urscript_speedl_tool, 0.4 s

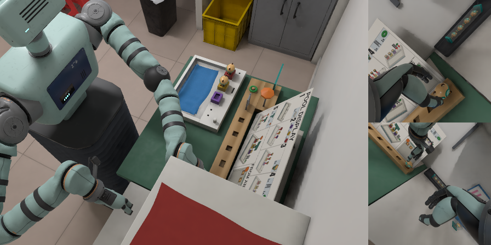R -249 905 243, 0 100 0, 90 0 -44, 24, tips 12 21 104, 18 58 105, 4 58 105. L 16 969 306, 0 100 0, -91 0 43, 48, tips 13 -9 105, 18 -69 105, 3 -70 105. Base. Camera 1056, -6 86 51, 100 6 0

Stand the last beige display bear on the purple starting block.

speedl(in_tool([0.000, 0.000, 0.000, 0.00, 0.00, 0.00]), a=5) # right
rq_move(176) # right
set_thumb([0.000, 0.000, 0.000]) # right
set_index([0.000, 0.000, 0.000]) # right
set_middle([0.000, 0.000, 0.000]) # right
speedl(in_tool([0.001, 0.003, 0.030, 0.00, 0.00, 0.00]), a=5) # left
rq_move(103) # left
set_thumb([0.000, 0.000, 0.000]) # left
set_index([0.000, 0.000, 0.000]) # left
set_middle([0.000, 0.000, 0.000]) # left
set_base([0.000, 0.000, 0.000])
